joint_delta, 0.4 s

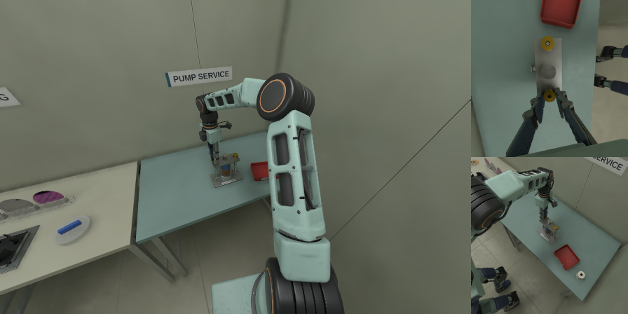R joints 13 45 41 79 -31 67 -83, 595 114 171, 0 -1 -100, -91 -42 0, 26. Torso joints 397. Base. Camera 3 119 691, 74 -14 -66, -19 -98 0

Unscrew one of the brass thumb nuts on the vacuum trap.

R551539599500423530027486 B500500500
